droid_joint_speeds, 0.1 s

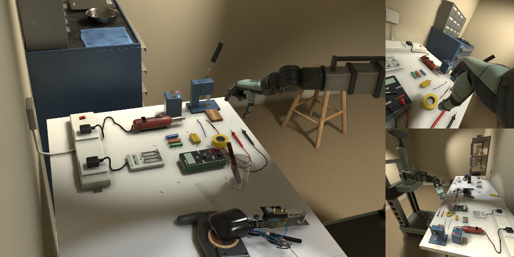R joints 19 86 60 60 -41 -45 65, 655 -297 170, 28 -18 -94, 42 -86 29, 54, tips 15 -1 124, 15 94 125, 6 44 74, -10 40 66. Torso joints 589. Camera 1247 893 941, -28 -78 -55, -95 31 5

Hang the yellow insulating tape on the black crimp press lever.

[0.10, -0.18, -0.001, -0.002, 0.05, 0.20, 0.66, 0.43, 0.000, 0.000, 0.000, 0.000, 0.000, 0.000, 0.000, 0.000, 0.000, 0.000, 0.000, 0.000, 0.000]
